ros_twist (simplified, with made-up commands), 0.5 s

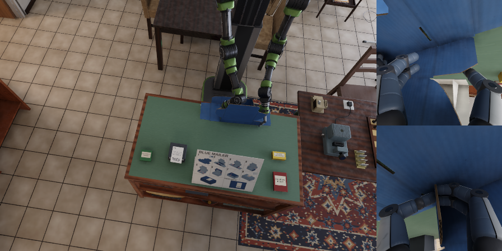R 550 -88 3, 32 -5 -95, 42 90 9, 0, tips 0 -12 123, 12 2 127, -12 1 128. L 584 136 57, 46 -36 -81, 55 83 -6, 76, tips 0 47 145, 12 -46 147, -12 -46 147. Base. Camera 1498 -375 1797, -43 1 -90, -9 99 5

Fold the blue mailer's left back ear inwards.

right_twist: {linear: {x: 0.001, y: 0.000, z: 0.000}, angular: {x: 0.00, y: 0.00, z: 0.00}}
right_gripper: {position: 0.000}
right_thumb: {thumb_x: 0.000, thumb_y: 0.000, thumb_z: 0.000}
right_index: {index_x: 0.000, index_y: 0.000, index_z: 0.000}
right_middle: {middle_x: 0.000, middle_y: 0.000, middle_z: 0.000}
left_twist: {linear: {x: -0.096, y: -0.020, z: -0.002}, angular: {x: -0.01, y: -0.03, z: 0.07}}
left_gripper: {position: 0.076}
left_thumb: {thumb_x: 0.000, thumb_y: 0.000, thumb_z: 0.000}
left_index: {index_x: 0.000, index_y: 0.000, index_z: 0.000}
left_middle: {middle_x: 0.000, middle_y: 0.000, middle_z: 0.000}
cmd_vel: {linear: {x: 0.000, y: 0.000}, angular: {z: 0.000}}
